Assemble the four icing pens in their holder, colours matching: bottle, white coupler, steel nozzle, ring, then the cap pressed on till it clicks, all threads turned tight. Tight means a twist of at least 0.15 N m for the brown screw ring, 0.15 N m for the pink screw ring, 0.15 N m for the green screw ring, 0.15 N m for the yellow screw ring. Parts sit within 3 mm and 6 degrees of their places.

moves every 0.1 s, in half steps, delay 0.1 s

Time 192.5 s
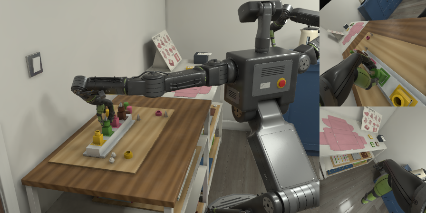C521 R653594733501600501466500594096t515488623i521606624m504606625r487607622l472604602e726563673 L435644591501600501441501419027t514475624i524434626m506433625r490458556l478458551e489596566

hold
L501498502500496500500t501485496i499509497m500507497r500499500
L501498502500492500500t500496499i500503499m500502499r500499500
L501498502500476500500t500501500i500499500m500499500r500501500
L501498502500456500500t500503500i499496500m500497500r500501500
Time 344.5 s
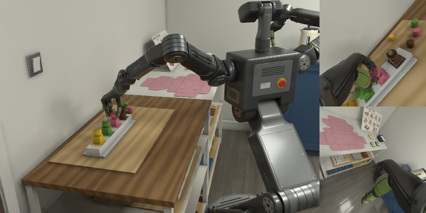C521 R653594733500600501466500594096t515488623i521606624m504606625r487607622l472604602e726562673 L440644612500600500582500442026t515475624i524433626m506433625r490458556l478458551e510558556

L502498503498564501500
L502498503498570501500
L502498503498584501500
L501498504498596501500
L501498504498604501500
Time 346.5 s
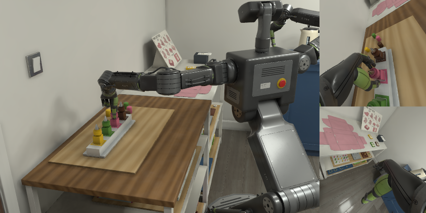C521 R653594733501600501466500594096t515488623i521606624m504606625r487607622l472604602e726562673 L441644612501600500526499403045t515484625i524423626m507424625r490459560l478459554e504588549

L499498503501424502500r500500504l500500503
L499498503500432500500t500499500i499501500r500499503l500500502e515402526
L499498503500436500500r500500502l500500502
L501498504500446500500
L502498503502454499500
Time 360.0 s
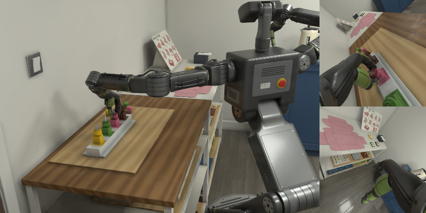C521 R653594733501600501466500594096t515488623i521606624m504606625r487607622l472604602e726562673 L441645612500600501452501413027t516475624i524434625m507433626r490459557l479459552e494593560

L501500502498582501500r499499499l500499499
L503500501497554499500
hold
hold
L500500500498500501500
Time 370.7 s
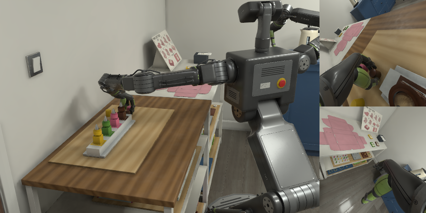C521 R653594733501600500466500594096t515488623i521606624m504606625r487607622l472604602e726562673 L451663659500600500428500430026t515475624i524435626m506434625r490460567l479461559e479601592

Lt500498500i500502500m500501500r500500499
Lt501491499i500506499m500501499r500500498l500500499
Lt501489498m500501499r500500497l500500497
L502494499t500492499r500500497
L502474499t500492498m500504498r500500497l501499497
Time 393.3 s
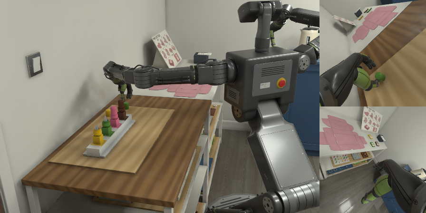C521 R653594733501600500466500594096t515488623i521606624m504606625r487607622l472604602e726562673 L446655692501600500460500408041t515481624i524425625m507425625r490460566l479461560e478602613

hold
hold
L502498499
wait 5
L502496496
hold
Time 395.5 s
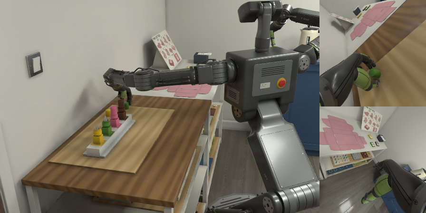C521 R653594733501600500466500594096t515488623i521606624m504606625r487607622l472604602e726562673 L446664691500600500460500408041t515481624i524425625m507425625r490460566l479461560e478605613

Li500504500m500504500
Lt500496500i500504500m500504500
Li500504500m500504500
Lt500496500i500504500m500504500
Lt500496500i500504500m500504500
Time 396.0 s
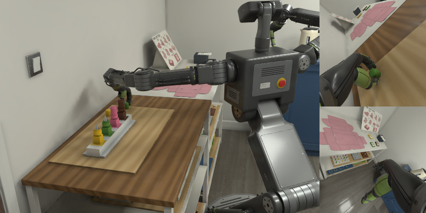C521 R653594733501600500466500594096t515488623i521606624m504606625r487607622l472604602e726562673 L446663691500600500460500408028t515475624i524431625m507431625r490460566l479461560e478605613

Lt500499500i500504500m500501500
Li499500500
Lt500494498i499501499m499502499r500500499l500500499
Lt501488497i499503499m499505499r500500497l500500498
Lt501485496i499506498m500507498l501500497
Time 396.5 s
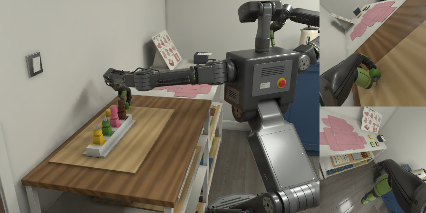C521 R653594733501600500466500594096t515488623i521606624m504606625r487607622l472604602e726562673 L446663691500600500460500408025t515474624i524434625m506433625r490460566l479461560e478605613

L502486499i499507499r500500497
L502466499r500500497l501500497
L501446497r500500497
L501436494t500487497i499507498r500500497l500500498
L499428488500498500500r500500497l500500498
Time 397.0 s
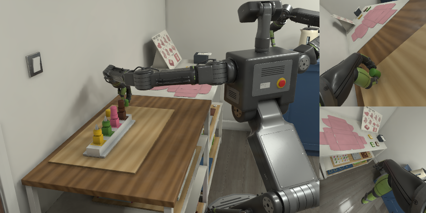C521 R653594733501600500466500594096t515488623i521606624m504606625r487607622l472604602e726562673 L446657691500600500460500408023t516472624i524434625m507433625r490460561l480461555e478603612

L498426479
L498428465500498500500r500499498l500499498
L496432452500496500500
L494438437500494500500
L493446422500494500500i499506498r499499498l500499499
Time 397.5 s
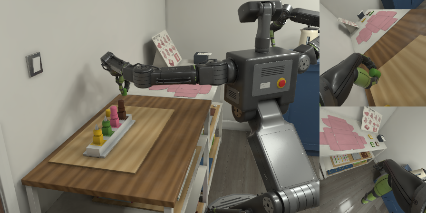C521 R653594733501600500466500594096t515488623i521606624m504606625r487607622l472604602e726562673 L445639684500600500462501408023t515472624i524435625m507434625r491460558l479460553e478598605

L491454412500494500500
L490466403500494500500
L490472396500492500500m499507497r500498499l500499499
L489478391497492499500
L488482390499492498500e522502429
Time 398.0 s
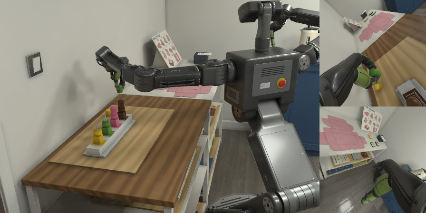C521 R653594733501600500466500594096t515488623i521606624m504606625r487607622l472604602e726562673 L442628659500600501468501405023t515472624i523434625m506434625r490459556l478459551e481596585

Re502502499 L488484390500492500500e526510434
L489482391500492500500
L488482390499490498500
L488482390497490499500
L488482392497492499500
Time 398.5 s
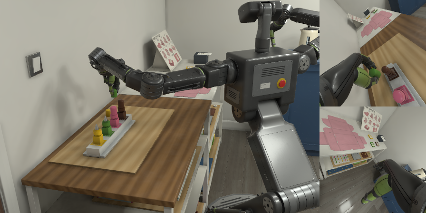C521 R653594733501600501466500594096t515488623i521606624m504606625r487607622l472604602e726562673 L439624629500600501476501403023t515472624i523435625m506434625r490457556l478458551e488597568

L488482397500492500500
L491484400500494500500
L491492405498494501500
L491502412
L492512431499496498500
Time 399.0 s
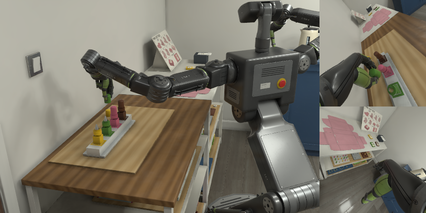C521 R653594733501600501466500594096t515488623i521606624m504606625r487607622l472604602e726563673 L436620600500600501483501401023t515472624i523435625m506434625r490457556l478458551e494597559

L495522460
L498524482
L499520496
L501514502
L502508503
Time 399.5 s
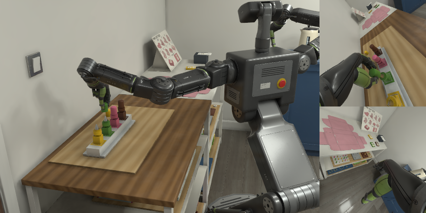C521 R653594733501600501466500594096t515488623i521606624m504606625r487607622l472604602e726563673 L434626589501600501485501401023t515472624i523435625m506434625r490457556l478458551e496598556

L502506503
L501504504
L501502504
hold
L501500502
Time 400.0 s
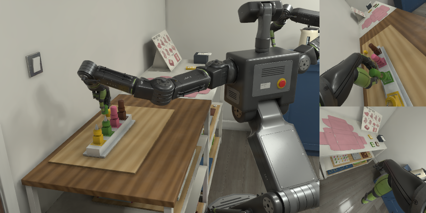C521 R653594733501600501466500594096t515488623i521606624m504606625r487607622l472604602e726563673 L434628589501600501485501401023t515472624i523435625m506434625r490457556l478458551e497599556

hold
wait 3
L502498503
L502498506
hold
hold
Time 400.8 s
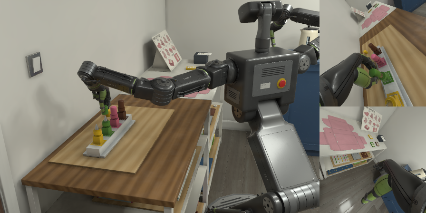C521 R653594733501600501466500594096t515488623i521606624m504606625r487607622l472604602e726562673 L434628590501600500485501401023t515472624i523435625m506434625r490457556l478458551e497599556

hold
L502506506
L503516508501500502500
L503520508
L502518503
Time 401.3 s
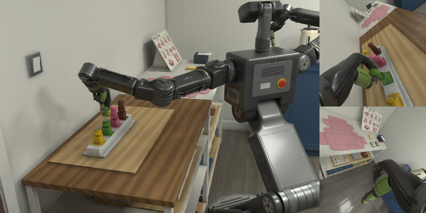C521 R653594733501600501466500594096t515488623i521606624m504606625r487607622l472604602e726562673 L435631591500600501485501401023t515472624i523435625m506434625r490457556l478458551e497600555

L501518502
L501520502
L501518504
L501514504
L502510503
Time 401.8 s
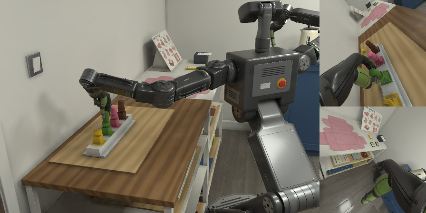C521 R653594733501600501466500594096t515488623i521606624m504606625r487607622l472604602e726563673 L435636591500600501485501401023t515472624i523435625m506434625r490457556l478458551e498601554

L501506502
L501504502
L501504502
hold
L500504500
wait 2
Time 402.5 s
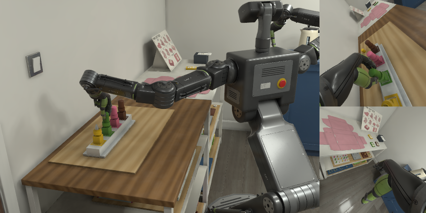C521 R653594733501600501466500594096t515488623i521606624m504606625r487607622l472604602e726563673 L435637591500600501485501401022t515472624i523435625m506434625r490457556l478458551e498602554

L502498499502500499500
L502494496504500499500
L501498497
L501502502
L502504503
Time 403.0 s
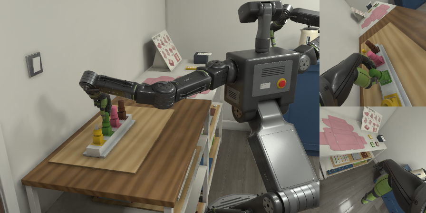C521 R653594733501600501466500594096t515488623i521606624m504606625r487607622l472604602e726563673 L435637590500600503485503401023t515472624i523435625m506434625r490457556l478458551e499602554

L502504503
L501502502
L501500502
hold
hold
Lt500493498i500503499m500503499
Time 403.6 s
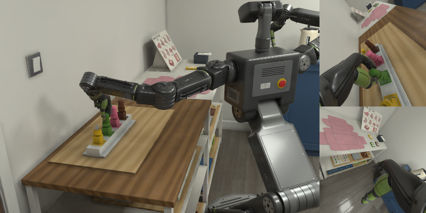C521 R653594733501600501466500594096t515488623i521606624m504606625r487607622l472604602e726562673 L435638590500600503485503401023t515472624i523435625m506434625r490457556l478458551e499602554

Lt501500500i500501500m500501500
L499496503t500502500i500498500m500498500
L499492503t500504500i500496500m500496500
L502476503t500508500i500491500m500492500r500501502l500501501
L501456509r500503503l501503503
L498448530500498500500i500496500r500502506l501502505
L495454554499496498500i500499500r500501504
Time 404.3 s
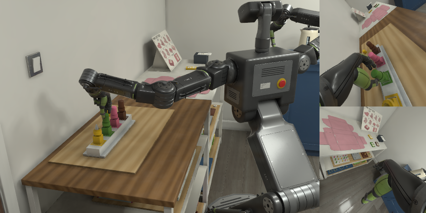C521 R653594733501600501466500594096t515488623i521606624m504606625r487607622l472604602e726562673 L435634591500600504485504401038t515480624i524426625m506426625r490459558l478460552e498601554

L492478578497494499500r500500503l500500502
L491500593498494501500r500500502l500500502
L489518602500492500500r500500502
L487530605500490500500t500499500r500500502
L487538610498488501500r500500502l500500502
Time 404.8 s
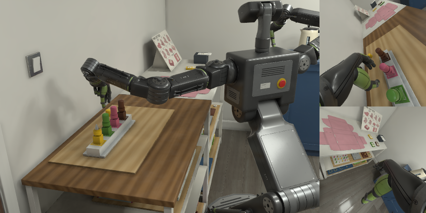C521 R653594733501600501466500594096t515488623i521606624m504606625r487607622l472604602e726562673 L432630611500600502490502401041t515482624i524426625m506425625r490460563l478461557e493599561

L488540612498486501500r500500502
L488542614500486500500r500500502
L488542612500486500500l501500501
L489542609498488501500
L488542604499488503500
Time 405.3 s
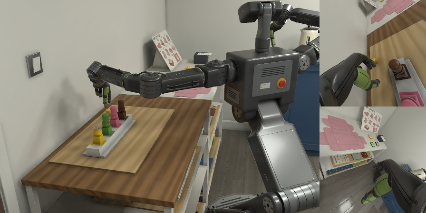C521 R653594733501600501466500594096t515488623i521606624m504606625r487607622l472604602e726562673 L428641640501600501502501400040t515481624i524426625m506425625r490460566l478461559e485598573

L487542595501490502500
L490538586500492500500
L493532565498494501500
L496524544
L499514520501498502500
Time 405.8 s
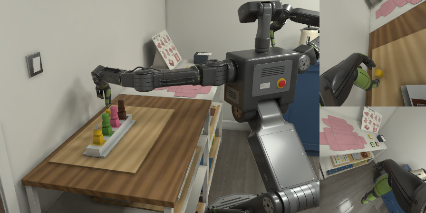C521 R653594733501600500466500594096t515488623i521606624m504606625r487607622l472604602e726563673 L425652664501600500510500401040t515481624i524426625m506425625r490460566l479461559e480598591

L500508507
hold
L502500499
hold
L503498501
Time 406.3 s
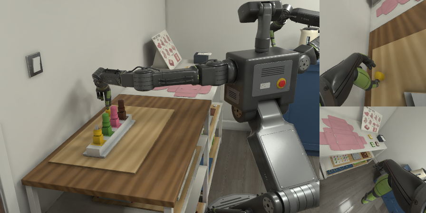C521 R653594733501600500466500594096t515488623i521606624m504606625r487607622l472604602e726563673 L424655667500600500511500401040t515481624i524426625m506425625r490460566l479461559e479598594

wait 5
L501498497
hold
hold
hold
L502514496
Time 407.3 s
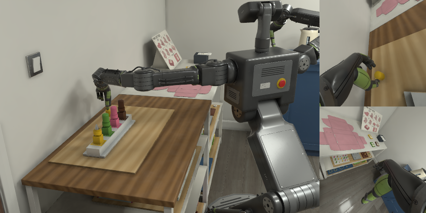C521 R653594733501600500466500594096t515488623i521606624m504606625r487607622l472604602e726562673 L424655667500600500511500401040t515481624i524426625m506425625r490460566l479461559e479598593

L501532494
L499538496
L502530499
L502516499
hold
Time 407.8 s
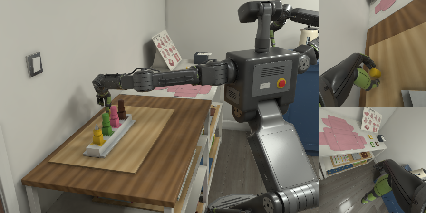C521 R653594733501600500466500594096t515488623i521606624m504606625r487607622l472604602e726563673 L424663666500600500511500401040t515481624i524426625m506425625r490460566l479461559e479600594

L503498501
hold
Lt500495500i500504500m501504500
L500498500
L501498502t500495500i500504500m500504500
Lt500496500i500504500m500504500
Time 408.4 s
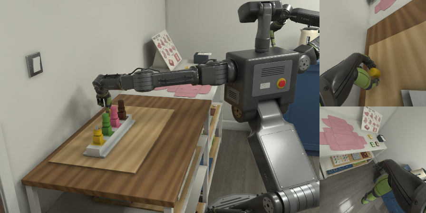C521 R653594733501600500466500594096t515488623i521606624m504606625r487607622l472604602e726563673 L424664666500600500511500401033t515477624i524429625m507429625r490460566l479461559e479600594

Lt500496500m500504500
Lt500496500i500504500m500504500
Lt500496500i500504500m500504500
Lt500501500m500499500
Lt500496499i499500500m500501500
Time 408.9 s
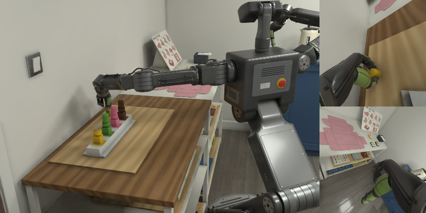C521 R653594733501600500466500594096t515488623i521606624m504606625r487607622l472604602e726563673 L424664666500600500511500401025t515473625i524434625m506433625r490460566l479461559e479600594

Lt501490497i499502499m500503498r500500498l500500498
Lt501486496i499504499m500506498r500500497
Lt501490498i500504499m500505499l501500497
L502494499i500505499r500500497
L501476494r500500497l501499497
